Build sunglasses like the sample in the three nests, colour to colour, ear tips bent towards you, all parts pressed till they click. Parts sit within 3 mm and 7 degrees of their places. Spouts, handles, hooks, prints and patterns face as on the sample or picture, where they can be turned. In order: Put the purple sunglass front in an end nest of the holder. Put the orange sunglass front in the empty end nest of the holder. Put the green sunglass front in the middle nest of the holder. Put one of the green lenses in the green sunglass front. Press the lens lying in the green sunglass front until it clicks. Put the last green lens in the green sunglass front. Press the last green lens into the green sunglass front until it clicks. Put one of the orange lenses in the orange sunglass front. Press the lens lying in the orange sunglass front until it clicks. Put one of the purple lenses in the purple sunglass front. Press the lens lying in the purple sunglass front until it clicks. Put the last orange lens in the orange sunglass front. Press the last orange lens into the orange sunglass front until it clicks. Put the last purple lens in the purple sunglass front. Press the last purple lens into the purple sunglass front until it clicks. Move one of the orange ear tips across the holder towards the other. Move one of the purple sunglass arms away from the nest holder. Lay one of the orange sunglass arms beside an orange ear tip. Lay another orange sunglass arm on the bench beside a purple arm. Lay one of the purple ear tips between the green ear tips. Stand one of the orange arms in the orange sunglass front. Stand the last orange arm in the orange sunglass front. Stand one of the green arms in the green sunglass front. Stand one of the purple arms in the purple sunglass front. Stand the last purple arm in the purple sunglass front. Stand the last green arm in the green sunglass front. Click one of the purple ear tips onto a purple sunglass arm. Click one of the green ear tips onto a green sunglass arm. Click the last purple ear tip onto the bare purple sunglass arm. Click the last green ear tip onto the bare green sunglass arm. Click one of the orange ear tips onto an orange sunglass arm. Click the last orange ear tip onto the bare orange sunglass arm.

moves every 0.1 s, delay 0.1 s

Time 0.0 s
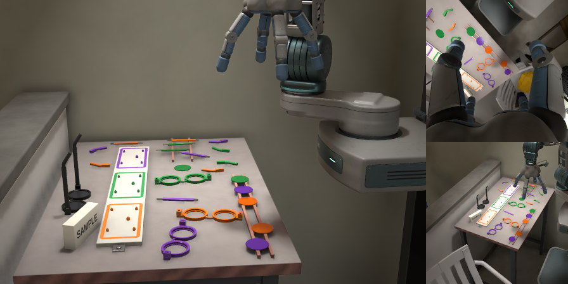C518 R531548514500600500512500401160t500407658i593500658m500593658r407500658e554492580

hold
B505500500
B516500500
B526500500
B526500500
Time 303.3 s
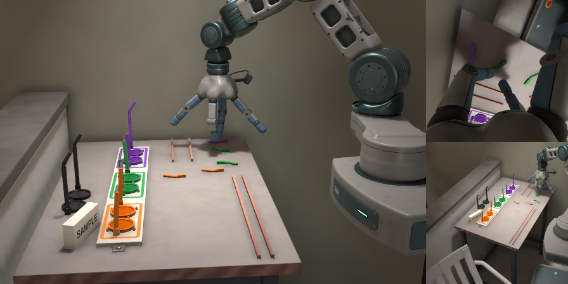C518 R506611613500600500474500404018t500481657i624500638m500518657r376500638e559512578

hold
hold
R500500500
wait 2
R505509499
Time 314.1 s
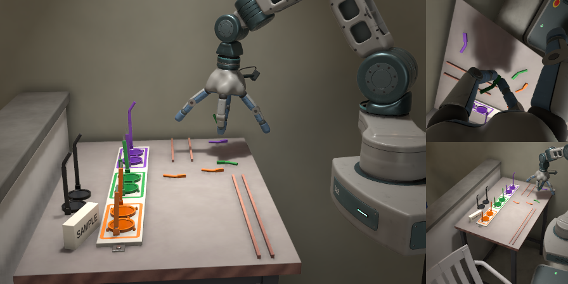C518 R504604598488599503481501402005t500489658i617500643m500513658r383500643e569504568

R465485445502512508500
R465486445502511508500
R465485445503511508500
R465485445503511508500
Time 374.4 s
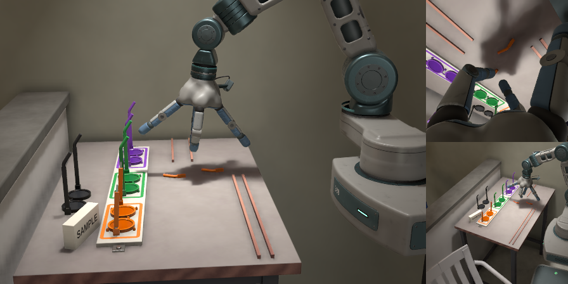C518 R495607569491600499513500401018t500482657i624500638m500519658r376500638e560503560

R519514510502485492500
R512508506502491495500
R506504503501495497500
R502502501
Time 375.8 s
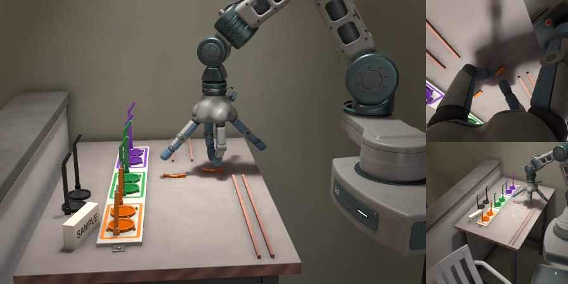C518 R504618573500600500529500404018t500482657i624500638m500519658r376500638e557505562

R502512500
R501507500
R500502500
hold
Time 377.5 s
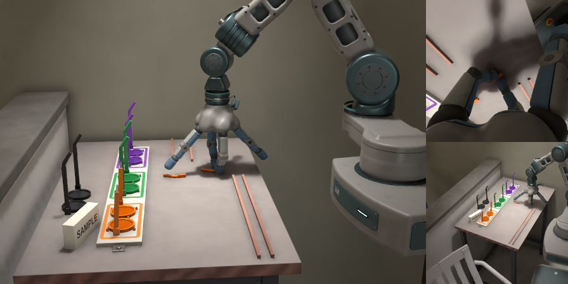C518 R505622573500600500529500404002t500490657i621500641m500511657r380500642e556506562

Ri498500501r502500502
R502501500r503500502
R512501502500503500500
R524501503500507500500i496500503r501500501
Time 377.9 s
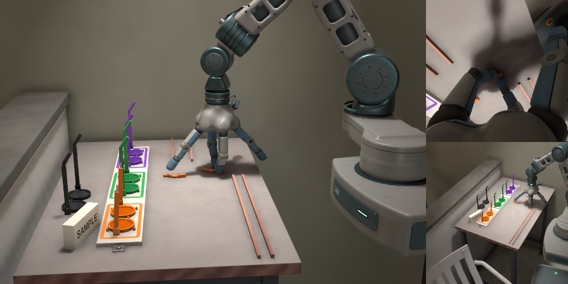C518 R507622573500600500528500404002t500490658i618500643m500511658r384500645e557506562

R535501504500509500500r502500501
R538501505500510499500
R537501505500510499500i498500502r501500500
R534501504500509499500
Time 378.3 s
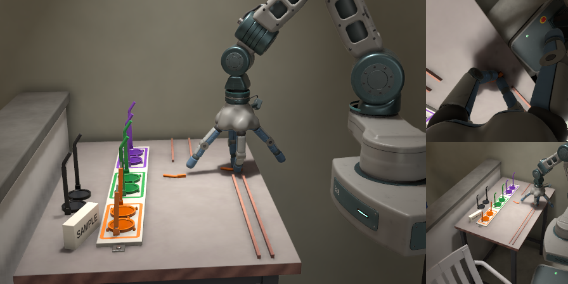C518 R521622575500600500514500401002t500490658i615500646m500511658r386500646e567502562

R527501503500506499500
R519501502
R514500501
R512500501
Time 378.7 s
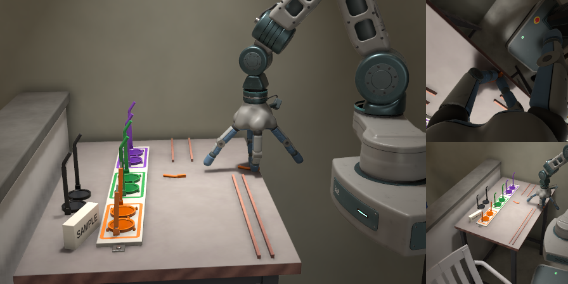C518 R529622576500600500509500400002t500490658i614500646m500511658r385500645e573501562

R508500501500500500500
R504500501
R502501500
R501501500
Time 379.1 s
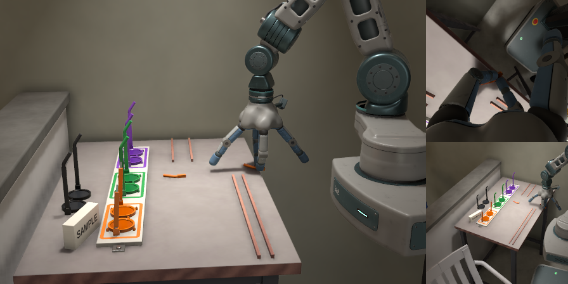C518 R532622576500600500509500400002t500490658i614500646m500511658r385500645e575500562

hold
hold
R501500500
hold
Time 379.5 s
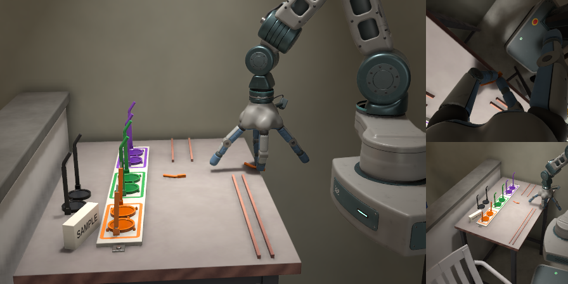C518 R532621576500600500509500400002t500490658i614500646m500511658r385500645e575500562

R501501500
hold
hold
Rm500497499r500500501
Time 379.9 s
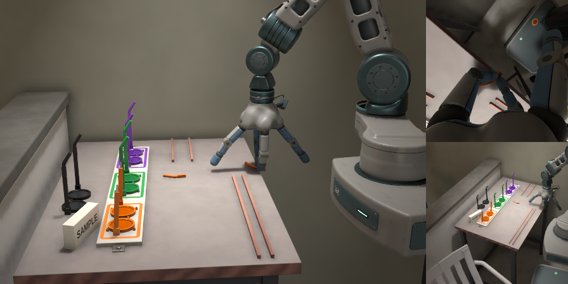C518 R532622576500600500509500400002t500490658i614500646m500511658r385500645e575500562

Rt500501500m500499500
Rt500499500m500501500r501500500
Rt500497500m500503500r501500500
Rt500495500m500505500
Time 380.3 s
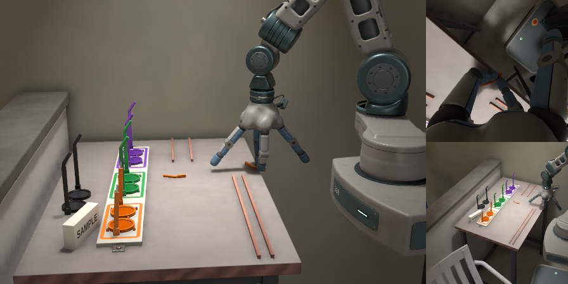C518 R532622576500600500509500400004t500488658i614500646m500512658r386500646e575500562

Rt500493500i505500496m500506500r495500496
R500500500t500494500i507500494m500506500r493500494
Rt500495500i508500493m500505500r493500495
Rt500498500i506500495r495500496
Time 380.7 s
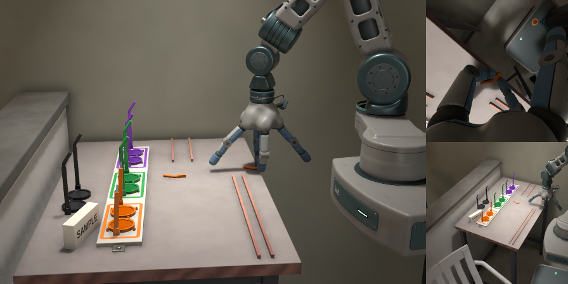C518 R532622576500600500509500400017t500482658i620500642m500518658r380500641e575500562

Rt500501500m500500499r496500497
Rt500502499m500497499
R503500500t500505498i498500502m500492497r501500500
R505501500t500507496i495500505m500488495r505500504
R504503500t500507497i493500506m500489495r507500506
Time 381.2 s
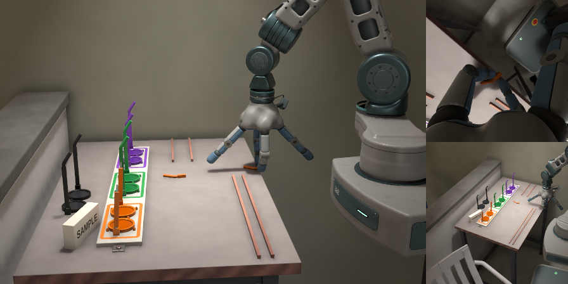C518 R533622576500600500509500400011t500484656i623500640m500514656r378500639e576500562

R502505500t500498501i502500498m500502501r498500498
R500504500t500495503m500508504r495500496
Rt500494503m500510505
Rt500498502
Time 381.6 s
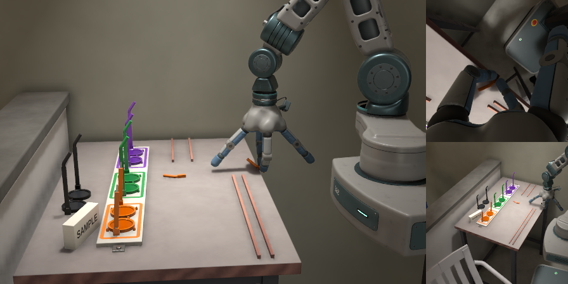C518 R534623577500600500509500400010t500484657i622500640m500513656r377500639e575500562

R500500500m500502501
Rt500501500i501500499
Rt500506500m500494500
hold
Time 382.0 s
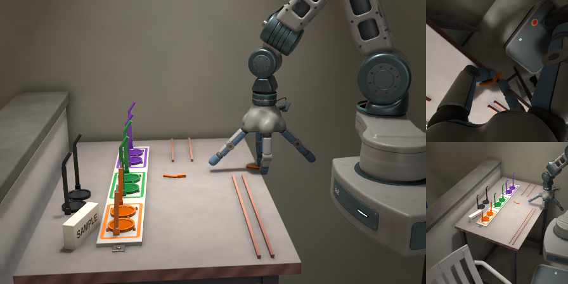C518 R534623577500600500509500400015t500483658i624500638m500517658r376500638e575500562

Rt500506500m500494500
Rt500506499m500494499
Rt500503498i498500502m500495497r501500501
Ri496500504r503500503
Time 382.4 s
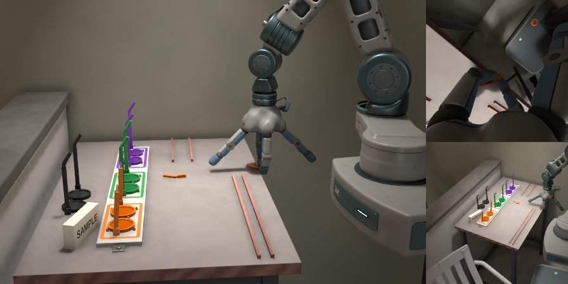C518 R534623577500600500509500400005t500489658i624500638m500513659r376500638e575500562

Ri494500505r504500503
Rr503500503
Rm500496498r503500502
Ri497500502r505500504
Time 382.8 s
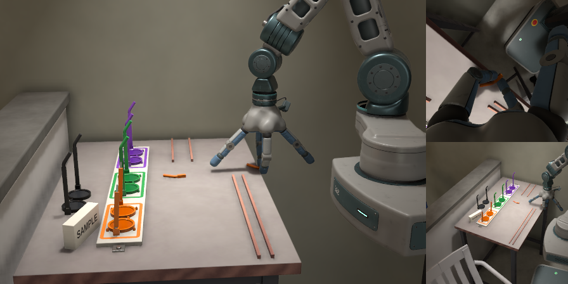C518 R534623577500600500509500400005t500489657i618500643m500513658r379500641e575500562

hold
hold
R501502500500500503500
R501504500499500507500t500501499e512503502
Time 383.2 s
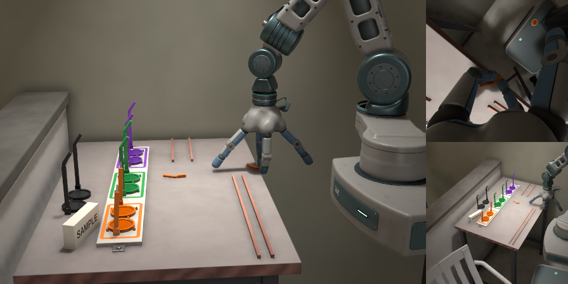C518 R534624577499600500509500400005t500489657i616500644m500513658r384500644e575500562

R502507500499500509500m500497498e516504502
R502508500499500509500t500501500i501500500r499500499
R501507500499500506500
R500504500m500497499
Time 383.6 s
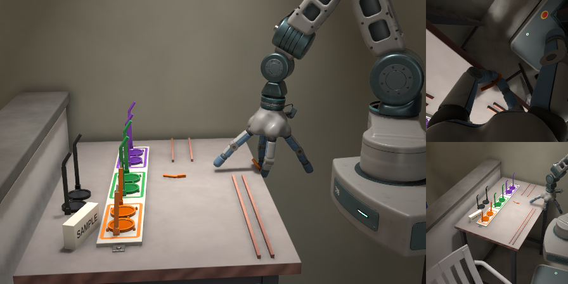C518 R534626577487599499509500400005t500488658i617500644m500513657r383500644e580502563

R500503500500500503500i501500499
R500504500500500503500i503500497
R501503500500500503500
hold
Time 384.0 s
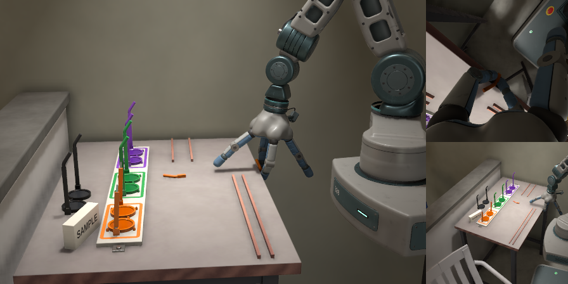C518 R534628577484599499509500400005t500488658i619500642m500513658r383500644e580502564

Ri499500501
hold
hold
R500494500500500498500
